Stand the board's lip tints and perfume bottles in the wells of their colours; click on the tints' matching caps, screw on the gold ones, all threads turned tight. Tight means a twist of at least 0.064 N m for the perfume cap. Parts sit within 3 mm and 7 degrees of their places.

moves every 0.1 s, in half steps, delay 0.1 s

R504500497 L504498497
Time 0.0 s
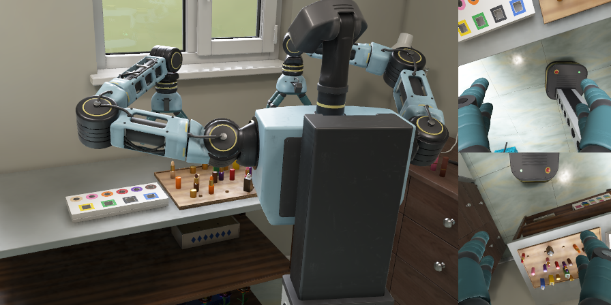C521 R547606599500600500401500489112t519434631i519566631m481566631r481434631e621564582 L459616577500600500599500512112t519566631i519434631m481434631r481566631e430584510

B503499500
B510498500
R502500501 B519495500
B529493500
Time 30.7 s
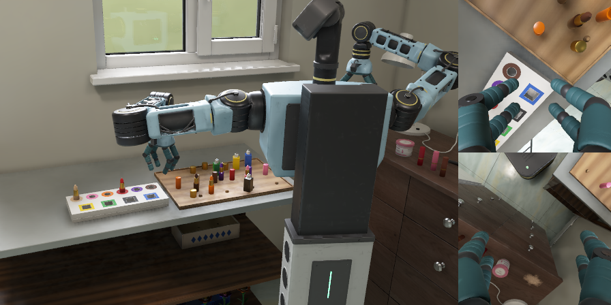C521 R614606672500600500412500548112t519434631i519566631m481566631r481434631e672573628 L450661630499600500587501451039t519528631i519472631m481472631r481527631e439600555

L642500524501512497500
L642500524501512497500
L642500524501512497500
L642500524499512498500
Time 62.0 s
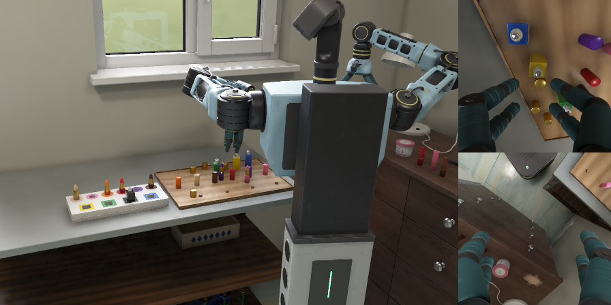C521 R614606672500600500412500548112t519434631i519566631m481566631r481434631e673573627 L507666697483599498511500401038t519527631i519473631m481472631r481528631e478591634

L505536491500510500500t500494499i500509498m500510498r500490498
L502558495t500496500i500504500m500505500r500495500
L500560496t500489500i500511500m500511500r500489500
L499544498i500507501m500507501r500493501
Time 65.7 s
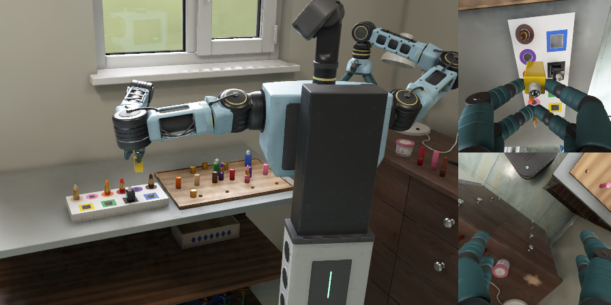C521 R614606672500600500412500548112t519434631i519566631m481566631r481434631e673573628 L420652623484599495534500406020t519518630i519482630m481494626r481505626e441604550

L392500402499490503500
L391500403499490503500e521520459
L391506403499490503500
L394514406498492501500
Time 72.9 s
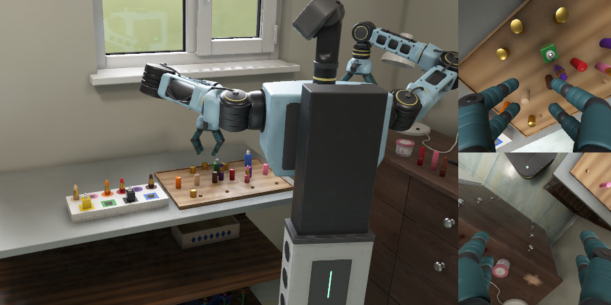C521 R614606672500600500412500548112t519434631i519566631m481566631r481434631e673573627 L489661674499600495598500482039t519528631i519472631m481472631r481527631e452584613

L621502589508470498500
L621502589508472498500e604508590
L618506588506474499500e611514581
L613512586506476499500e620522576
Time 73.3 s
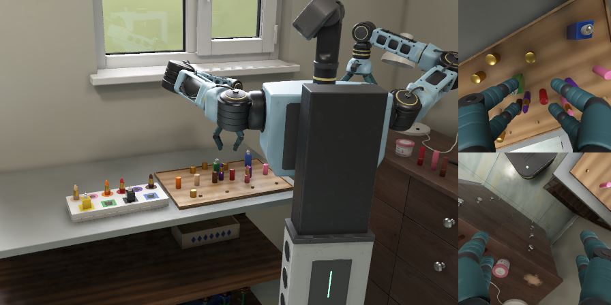C521 R614606672500600500412500548112t519434631i519566631m481566631r481434631e673573627 L508661688499600498600501498039t519528631i519472631m481472631r481527631e468585628

L598520573506480499500
L581526559506486499500
L554526539
L533522522504494498500
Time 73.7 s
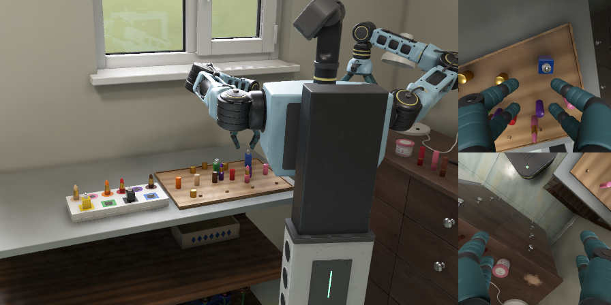C521 R615606672500600500412500548112t519434631i519566631m481566631r481434631e673573627 L521664698499600499600501507039t519528631i519472631m481472631r481527631e480588635

L514514511
hold
hold
L499500498
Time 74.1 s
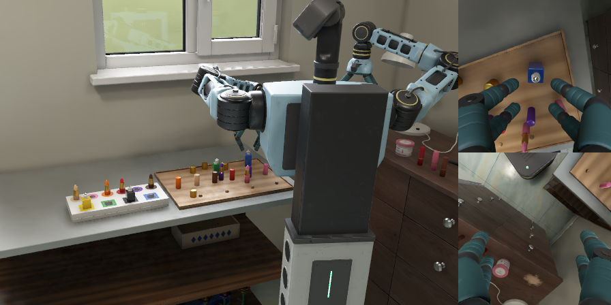C521 R614606672500600500412500548112t519434631i519566631m481566631r481434631e673573627 L524667700500600500600500509039t519528631i519472631m481472631r481527631e486591637

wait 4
L496500497
hold
hold
hold
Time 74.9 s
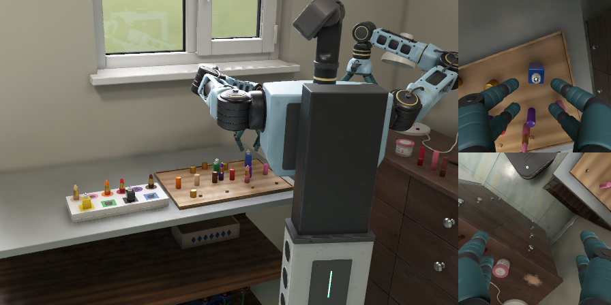C521 R614606672500600500412500548112t519434631i519566631m481566631r481434631e673573627 L523667700500600500600500509039t519528631i519472631m481472631r481527631e485591637

hold
L500502496
L504510494500502500500
L504536494t499495499i500509498m500509498r500491498
L502558495t499496500i500505500m500504500r500496500
L500558496t500489500i500511500m500511500r500489500
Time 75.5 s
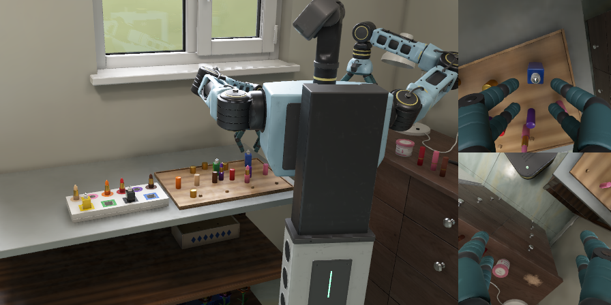C521 R614606672500600500412500548112t519434631i519566631m481566631r481434631e673573627 L524670700500600500600500508033t519525630i519476630m481476630r481524630e486593637

L498542496t500490501i500510501m500510501r500490501
L498524496t500498500i500503500m500503500r500497500
Lt500493497i500514495m500512495r500488495
L498506496t500485493i500526488m500521489r500479489
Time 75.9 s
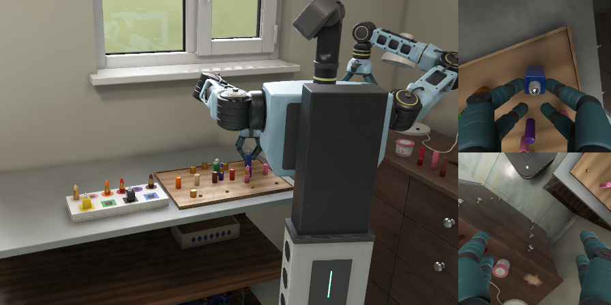C521 R615606672500600500412500548112t519434631i519566631m481566631r481434631e673573627 L524677700500600500600500508023t518519632i519481632m481484631r481516631e487596637

Lt500480491i500530484m500526486r500475486
Lt500481492m500517490r500483490
Lt500479492i500531484m500517491r500483491
L499494498
L499462498e498478501
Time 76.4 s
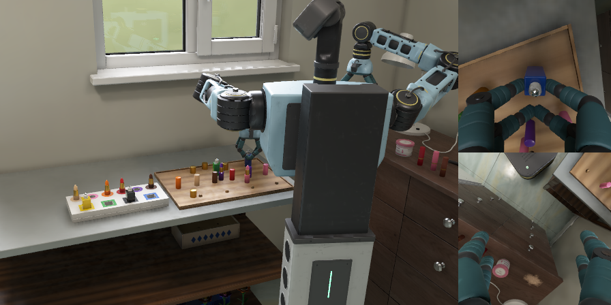C521 R615606672500600500412500548112t519434631i519566631m481566631r481434631e673573627 L524677700500600500600500508020t518518630i519483630m481495626r481505626e487597637

L498426496e489456496
L493392490e480440494
L484380481500498500500e466434485
L462396456500496500500
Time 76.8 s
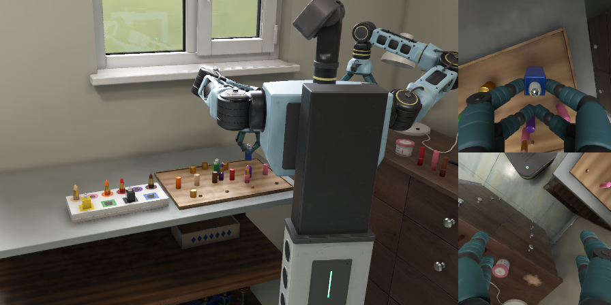C521 R614606672500600499412500548112t519434631i519566631m481566631r481434631e673573627 L524668700500600500600500508020t518518630i519482631m481495626r481505626e485591637

L436420435500494500500
L416450415498492501500
L407470405498490501500
L404486399497490499500
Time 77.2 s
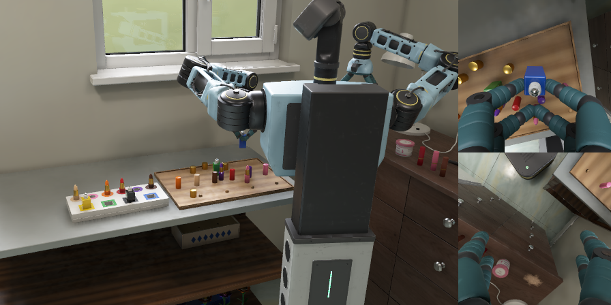C521 R615606672500600499412500548112t519434631i519566631m481566631r481434631e673573627 L516654692500600501599500511019t518518630i519482631m481495627r481505626e472581630

L405494396497488499500e404488412
L405498396497488499500
L405498396498486501500
L405500396498486501500
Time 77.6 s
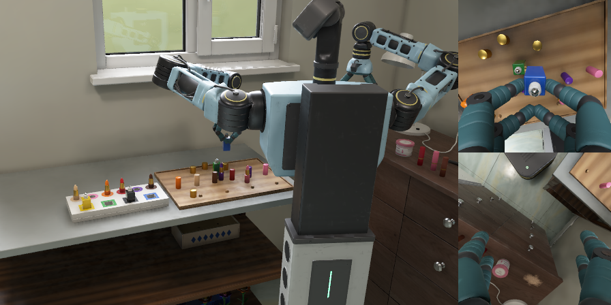C521 R614606672500600499412500548112t519434631i519566631m481566631r481434631e673573627 L499652674500600501598500518019t518518630i519482631m481495627r481505626e452579612

L405500396498486501500
L406500398498486501500
L406500398498486501500
L406500398497486499500
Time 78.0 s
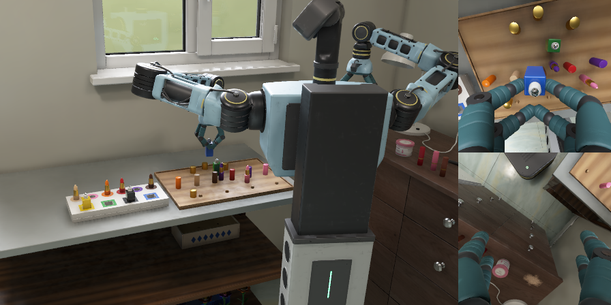C521 R614606672500600499412500548112t519434631i519566631m481566631r481434631e673573627 L485652660500600501597500524019t518518630i519482631m481495627r481505626e443583597

L406500398497486499500
L406500398498486501500
L406502398498486501500
L404502399498488501500
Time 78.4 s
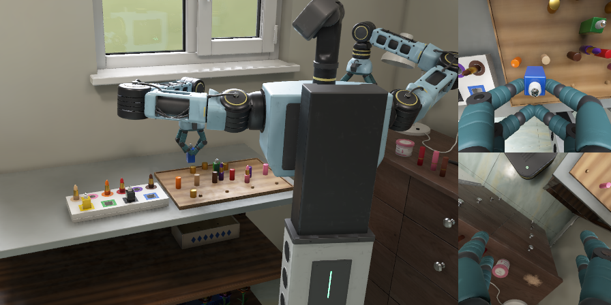C521 R614606672500600499412500548112t519434631i519566631m481566631r481434631e673573627 L468652642501600501595499533019t518518630i519482631m481495627r481505626e437595569

L403502397496488502500
L403508397497488504500
L407516400497490504500
L418538410499492503500e544540409
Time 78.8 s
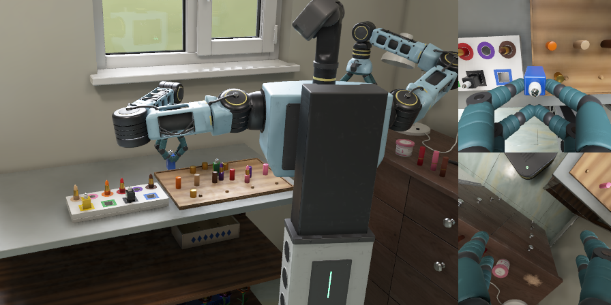C521 R614606672500600499412500548112t519434631i519566631m481566631r481434631e673573627 L455653629501600501593499538019t518518630i519482631m481495627r481505626e440603553

L432558426498494501500e539530427
L457572450e527520454
L476574472
L491560486499498503500
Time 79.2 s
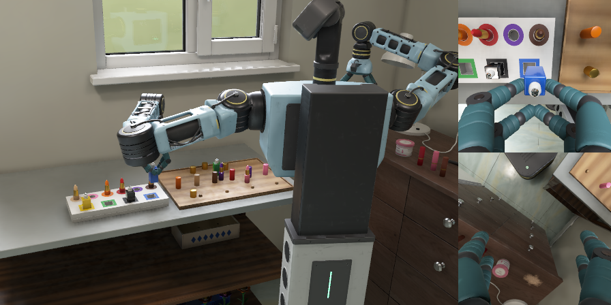C521 R614606672500600500412500548112t519434631i519566631m481566631r481434631e672573628 L443661617501600501591499542019t518518630i519482631m481495627r481505626e446609540

L497542495
L500524496
L501510497
hold
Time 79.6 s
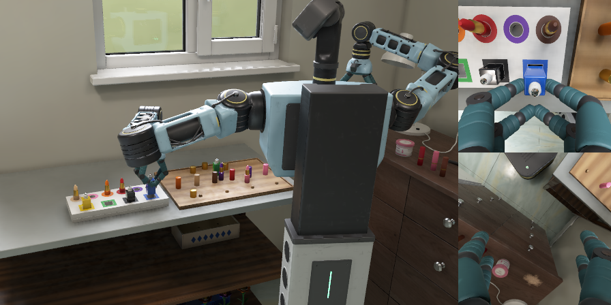C521 R614606672500600500412500548112t519434631i519566631m481566631r481434631e672573628 L442669615500600500591500542019t518518630i519482631m481495627r481505626e447608539

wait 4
L504498498
L504498500
hold
hold
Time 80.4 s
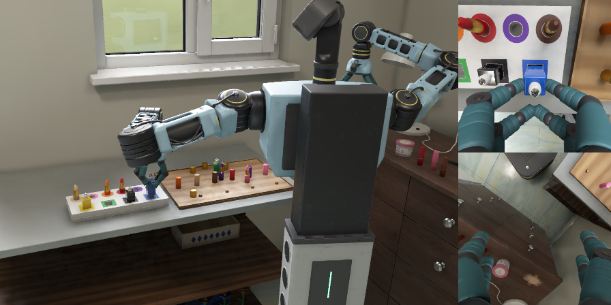C521 R614606672500600500412500548112t519434631i519566631m481566631r481434631e672573628 L442669615500600500591500542019t518518630i519482631m481495627r481505626e447608539

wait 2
L501500497
L500504496
L500510496
L499512498
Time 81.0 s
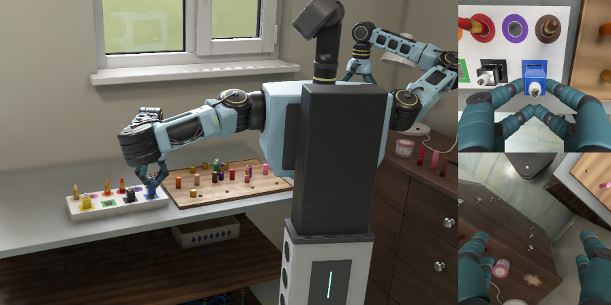C521 R614606672500600500412500548112t519434631i519566631m481566631r481434631e672573628 L442670615500600500591500542019t518518630i519482631m481495627r481505626e447608539

L499514498
L501514497
L501514497
L502512499
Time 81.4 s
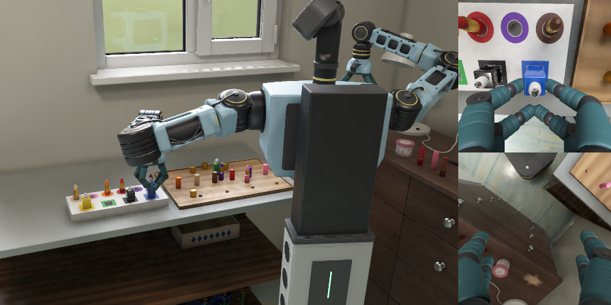C521 R614606672500600500412500548112t519434631i519566631m481566631r481434631e672573628 L442672615500600500591500542019t518518630i519482631m481495627r481505626e447608539

L502512499
L501512497
L501514497
L501514497
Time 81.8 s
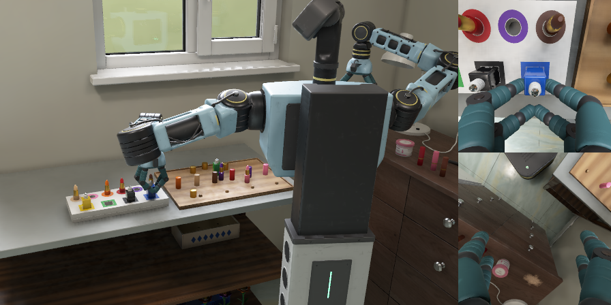C521 R614606672500600500412500548112t519434631i519566631m481566631r481434631e672573628 L442674615500600500591500542019t518518630i519482631m481495627r481505626e446608539

L502510499t500480492i500532483m500517490e501508502
Le501506502
L502502499
hold
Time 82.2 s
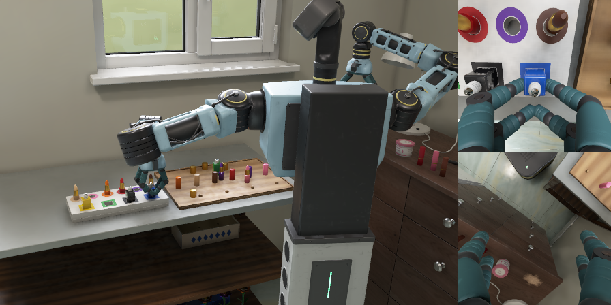C521 R614606672500600500412500548112t519434631i519566631m481566631r481434631e672573628 L442676615500600500591500542019t518518630i519482631m481495627r481505626e447608540

hold
Lt500485494i500525488m500513493r500487493
L501500497t500495498i500509497m500505498r500496498
L501498497t500501500i500499500m500499500r500501500
L501496497t500503500i500497500m500497500r500503500
L502494499t500505500i500495500m500495500r500504500
L502488499t500508500i500493500m500487502r500513502
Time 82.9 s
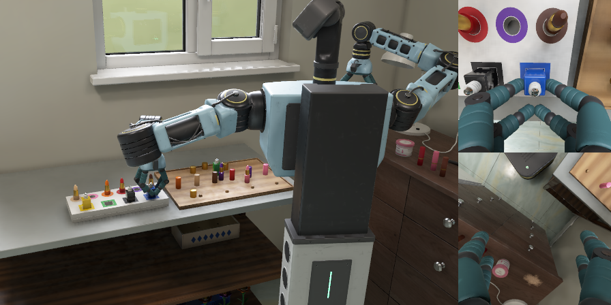C521 R614606672500600500412500548112t519434631i519566631m481566631r481434631e672573628 L442676615500600500591500542025t518521630i519479631m481492627r481508627e447609539

L505456502t500505500i500495500m500486503r500515503
L514426507500504500500t500498500i500501500m500491503r500509503
L543418522500512500500m500495502r500505502e489496518
L573432539500524500500e477490541
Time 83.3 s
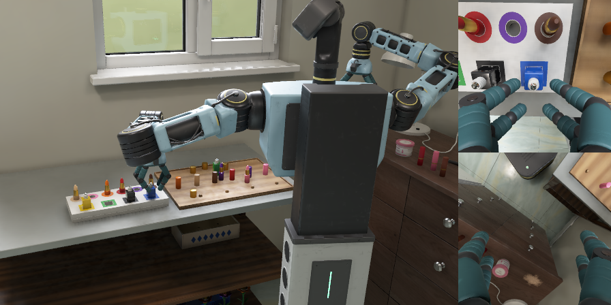C521 R614606672500600500412500548112t519434631i519566631m481566631r481434631e672573628 L443671616500600500591500542035t518526630i519475631m481480630r481520629e447608539

L598454554500534500500t500499501m500499501e467482566
L608472562499542498500r500501501
L611486563499546498500
L610494561499550498500
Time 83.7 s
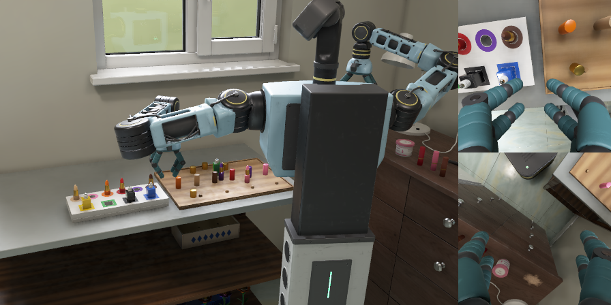C521 R614606672500600500412500548112t519434631i519566631m481566631r481434631e672573628 L456662623499600500596501527029t518522631i519478631m481478631r481521631e442606548

L609498559500550500500
L608498560502552499500
L605500559501552497500
L605500559501552497500
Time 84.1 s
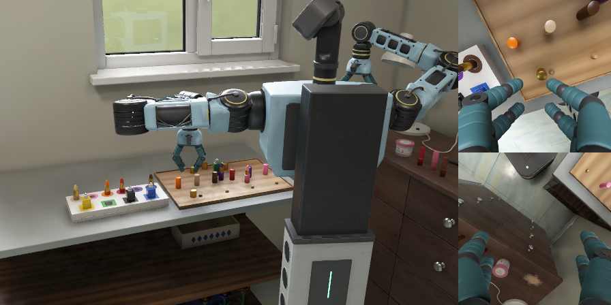C521 R614606672500600500412500548112t519434631i519566631m481566631r481434631e672573628 L475661635499600500600501496028t518522631i519478631m481478631r481522631e437594572

L606500561501552497500
L607500563501552497500
L610500566501552497500
L614502568501550497500
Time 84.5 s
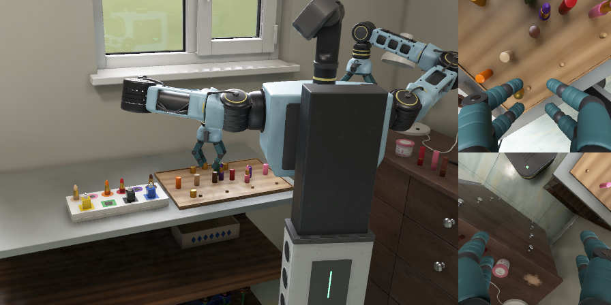C521 R614606672500600500412500548112t519434631i519566631m481566631r481434631e673573628 L489661644499600500596501471028t518522631i519478631m481478631r481522631e439588589

L615506567501548497500
L613512566501544497500
L600520557501536497500
L581524546502526499500
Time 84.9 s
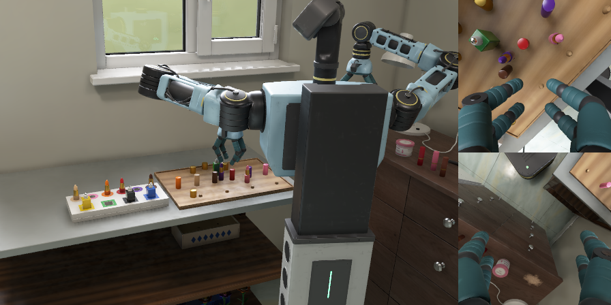C521 R614606672500600500412500548112t519434631i519566631m481566631r481434631e673573627 L509662656499600499583500445028t518522631i519478631m481478631r481522631e453584614

L556526531502516499500e547504553
L533522520504510498500
L517516508
hold
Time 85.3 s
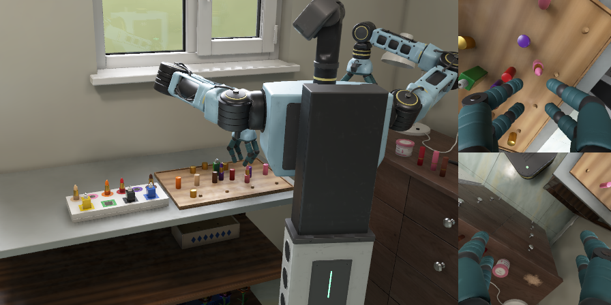C521 R614606672500600500412500548112t519434631i519566631m481566631r481434631e673573627 L517666661499600499578500438028t518522631i519478631m481478631r481522631e458585620

hold
hold
hold
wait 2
L497498499
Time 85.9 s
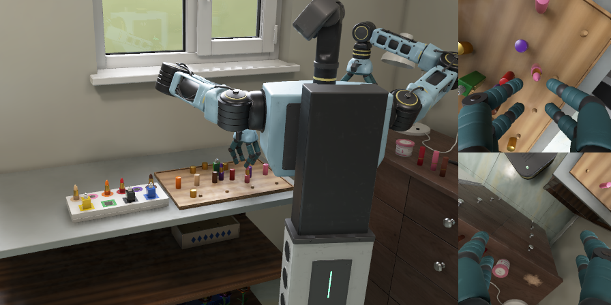C521 R614606672500600500412500548112t519434631i519566631m481566631r481434631e673573627 L518667661500600500577500437028t518522631i519478631m481478631r481522631e459585621

hold
L497500499
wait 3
L502502495
L505510491t500499500r500499500
L505534491t500494498i500507498m500508498r500491498
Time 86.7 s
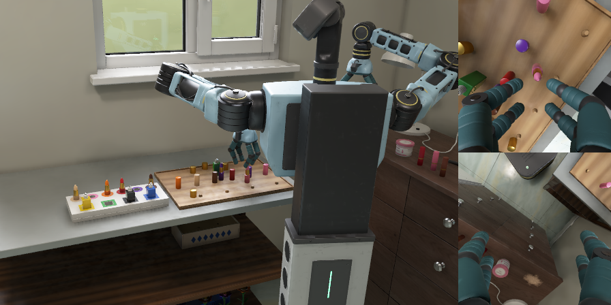C521 R614606672500600500412500548112t519434631i519566631m481566631r481434631e673573627 L518667661500600500577501437028t518522631i519478631m481478631r481522631e459585621

L502556495t500495500i500504500m500505500r500495500
L500558496t500493500i500506500m500506500r500494500
L499544498t500494498i500508498m500508497r500492497
L499524498t500496500i500502500m500503500r500496500
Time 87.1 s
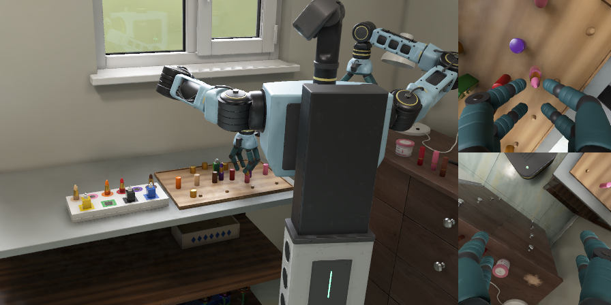C521 R614606672500600500412500548112t519434631i519566631m481566631r481434631e673573627 L518674661500600500578500437018t518517631i519482630m481484631r481516631e460589622

Lt500496501i500503501m500503501r500497501
Lt500503502i500497502r500499502
Lt501500500i500499501r500500501
Lt500492496i500511495m500509495r500490495
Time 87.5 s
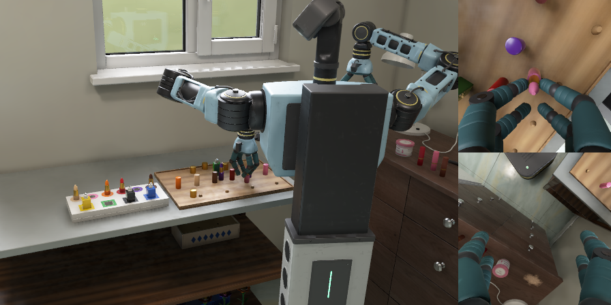C521 R614606672500600500412500548112t519434631i519566631m481566631r481434631e673573627 L518677661500600500577500437014t518514632i519484631m481488631r481512631e460590623

Lt500483492i500523489m500521489r500478488
Lt500480491i500528485m500525485r500474485
Lt500482492m500520489r500479488
hold
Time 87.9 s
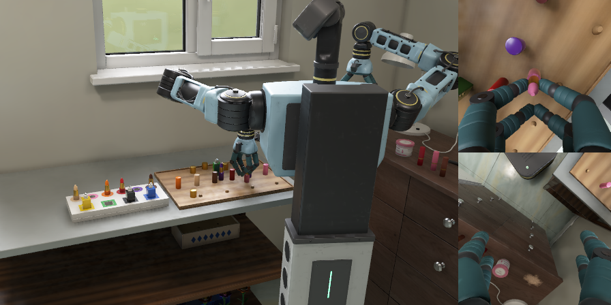C521 R614606672500600500412500548112t519434631i519566631m481566631r481434631e673573627 L518677661500600500577500437008t519510630i519486630m481494628r481505628e460590623

Lm500520488
L501492497
L501460497
L498422496e489464485
L489392494500502500500e478450473
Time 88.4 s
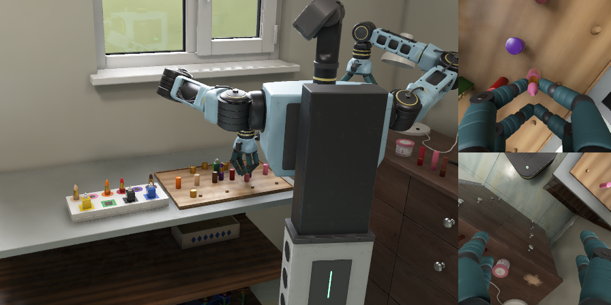C521 R614606672500600500412500548112t519434631i519566631m481566631r481434631e673573627 L518676661500600500577501437008t519510630i519486630m481494628r481505628e460590622

L473380489498506501500e471450461
L441398477498514501500e451462437
L410424467498524501500
L384454459498532501500
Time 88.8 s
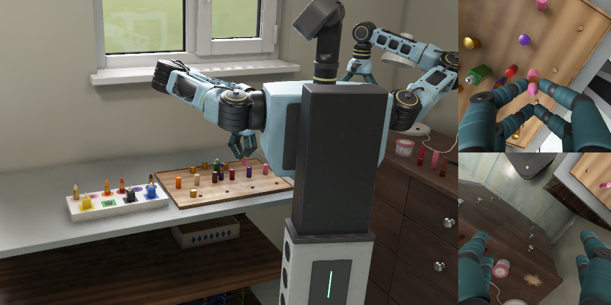C521 R615606672500600499412500548112t519434631i519566631m481566631r481434631e673573627 L513657659500600501575501433008t519510630i519486630m481494628r481505628e452581612

L369474455498538501500
L364488455498544501500
L365496453498548501500
L368500454498550501500
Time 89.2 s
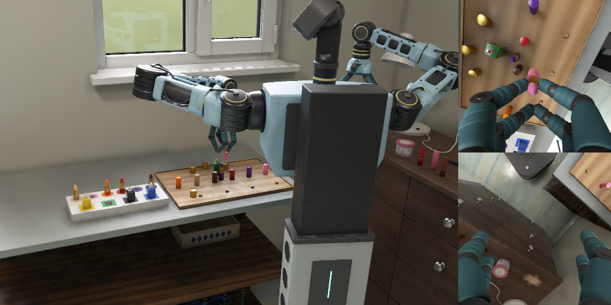C521 R614606672500600500412500548112t519434631i519566631m481566631r481434631e673573627 L493652653500600501559500419008t519510630i519486630m481494628r481505628e441586593

L369500455498550501500
L370500457498550501500
L373500460499552503500
L378502460499552503500
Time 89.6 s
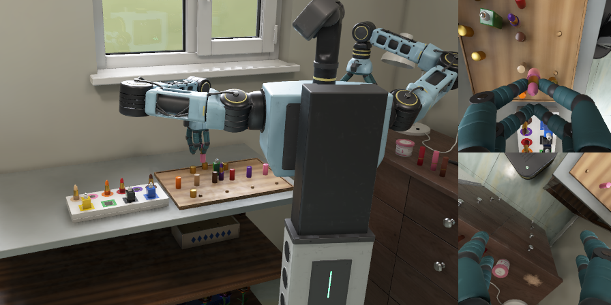C521 R614606672500600500412500548112t519434631i519566631m481566631r481434631e673573627 L472652646501600500535500406008t519510630i519486630m481494628r481505628e437592575

L379502459499552503500
L380500461499552503500
L382500460499552503500e509530443
L382500460499552503500
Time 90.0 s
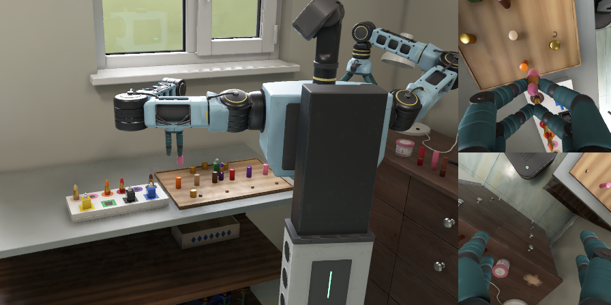C521 R614606672500600500412500548112t519434631i519566631m481566631r481434631e673573627 L452652640500600500507500400008t519510630i519486630m481494628r481505628e438597564

L382500460500552500500
L382500460500552500500
L379500459499552503500
L377500458499552503500
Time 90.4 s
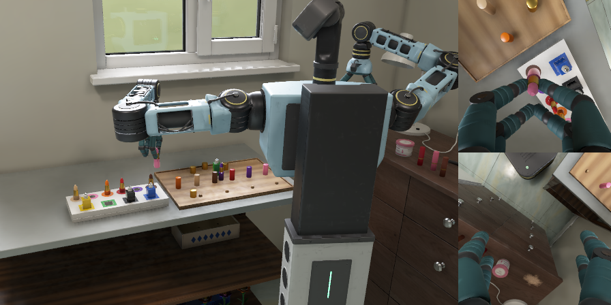C521 R614606672500600500412500548112t519434631i519566631m481566631r481434631e673573628 L436652635501600500482501402008t519510630i519486630m481494628r481505628e439600558

L374500457499550503500
L373500456499548503500e501504497
L372500454499548503500e500504504
L372506454499544503500
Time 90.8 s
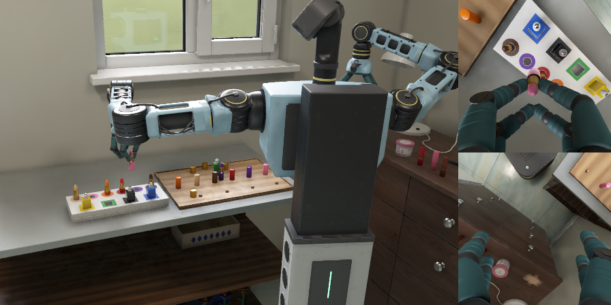C521 R614606672500600500412500548112t519434631i519566631m481566631r481434631e673573628 L416652629501600500455501411008t519510630i519486630m481494628r481505628e439600556

L375514455499542503500
L387536458499534503500
L407556462499526503500
L437570474500516504500
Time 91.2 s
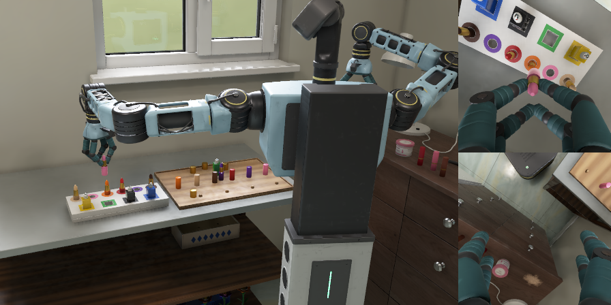C521 R614606672500600500412500548112t519434631i519566631m481566631r481434631e673573628 L396655622501600500436501423008t519510630i519486630m481494628r481505628e438599559

L466574483
L485560492
L497544493
hold
